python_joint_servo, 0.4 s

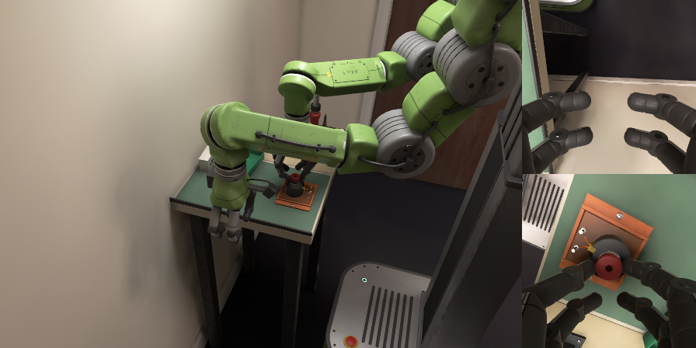R joints -41 -3 25 73 141 117 153, 382 61 64, 0 0 -100, 88 48 0, 24, tips 18 -19 147, 18 20 147, -18 15 146, -18 -15 146. L joints 20 -4 21 87 133 130 25, 435 325 100, 0 0 -100, -4 100 0, 31, tips 18 23 131, 18 -23 131, -18 -22 130, -18 23 130. Torso joints 829. Base. Camera 168 885 761, 27 -72 -64, -94 -34 0
right.servo_j([-0.710, -0.048, 0.441, 1.268, 2.456, 2.045, 2.669])
right.gripper.move(0.024)
right.move_thumb(0.018, -0.019, 0.147)
right.move_index(0.018, 0.020, 0.147)
right.move_middle(-0.018, 0.015, 0.146)
right.move_ring(-0.018, -0.015, 0.146)
left.servo_j([0.344, -0.077, 0.371, 1.515, 2.319, 2.271, 0.441])
left.gripper.move(0.031)
left.move_thumb(0.018, 0.023, 0.131)
left.move_index(0.018, -0.023, 0.131)
left.move_middle(-0.018, -0.022, 0.130)
left.move_ring(-0.018, 0.023, 0.130)
torso.move(0.829)
base.move(0.000, 0.000, 0.000)

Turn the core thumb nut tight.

right.servo_j([-0.719, -0.023, 0.489, 1.170, 2.482, 1.999, 1.777])
right.gripper.move(0.031)
right.move_thumb(0.018, -0.024, 0.146)
right.move_index(0.018, 0.024, 0.147)
right.move_middle(-0.018, 0.023, 0.146)
right.move_ring(-0.018, -0.022, 0.146)
left.servo_j([0.344, -0.078, 0.371, 1.516, 2.318, 2.271, 0.441])
left.gripper.move(0.030)
left.move_index(0.018, -0.024, 0.131)
left.move_ring(-0.018, 0.022, 0.130)
